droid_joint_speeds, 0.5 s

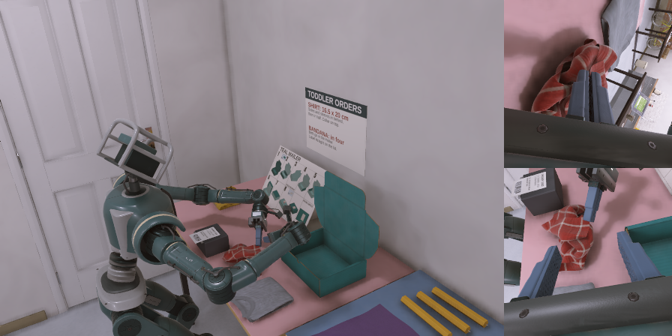R joints 71 75 -60 87 -39 87 -75, 440 -315 196, 1 85 -53, 100 -1 1, 66. L joints 68 1 -66 61 111 -78 13, 442 -160 74, -44 -70 -56, -38 -42 82, 2. Torso joints 294. Base. Camera -146 -1478 1055, 37 83 -41, 90 -44 -8

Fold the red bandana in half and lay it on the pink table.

[0.00, 0.00, 0.00, 0.00, 0.00, 0.00, 0.00, 0.40, 0.19, 0.08, 0.10, 0.23, -0.07, -0.07, -0.01, 1.00, 0.000, 0.000, 0.000, 0.000]
